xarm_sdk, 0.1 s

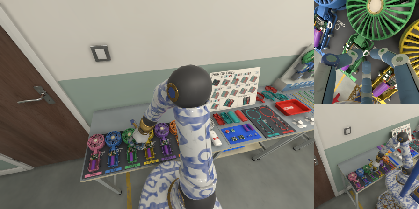R 378 189 49, 0 38 -92, 2 -92 -38, 17, tips 0 -16 147, 14 8 147, -14 8 147. Base. Camera 41 135 730, 67 -14 -73, -20 -98 0
arm.set_servo_cartesian([377.7, 189.1, 48.7, -157.6, -0.3, 0.8])
arm.set_gripper_position(101)
arm.move_thumb(0.0, -16.4, 146.6)
arm.move_index(14.1, 8.1, 147.2)
arm.move_middle(-14.5, 8.4, 147.0)
base.move(0.0, 0.0, 0.0)

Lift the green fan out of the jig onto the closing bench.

arm.set_servo_cartesian([377.8, 192.4, 48.3, -157.6, -0.3, 0.9])
arm.set_gripper_position(102)
arm.move_thumb(0.0, -17.0, 146.5)
arm.move_index(14.2, 8.2, 147.1)
arm.move_middle(-14.5, 8.6, 147.0)
base.move(0.0, -0.1, 0.0)
